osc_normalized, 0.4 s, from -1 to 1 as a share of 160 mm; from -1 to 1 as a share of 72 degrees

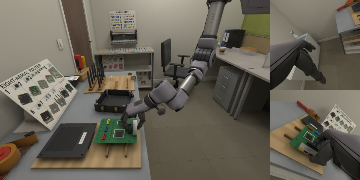R 522 -348 919, 10 -13 -99, 63 -76 16, 35, tips 15 20 124, 23 70 125, 5 70 125, -11 40 59, -27 38 55. L 470 280 1173, 0 0 -100, -97 26 0, 96, tips 15 12 123, 26 -106 124, 5 -106 125, -16 -106 122, -40 -102 103. Base. Camera 869 -5 1366, -65 -60 -47, -66 75 -3

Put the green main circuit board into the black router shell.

[-0.394, -0.520, 0.132, -0.001, -0.004, -0.056, 0.58, 0.000, 0.000, 0.000, 0.000, 0.000, 0.000, 0.000, 0.000, 0.000, -0.001, 0.009, -0.016, -0.001, 0.009, -0.019, 0.000, 0.000, 0.000, 0.000, 0.000, 0.000, -1.00, 0.000, 0.000, 0.000, 0.000, 0.000, 0.000, 0.000, 0.000, 0.000, 0.000, 0.000, 0.000, 0.000, 0.000, 0.000, 0.000, 0.000, 0.000]
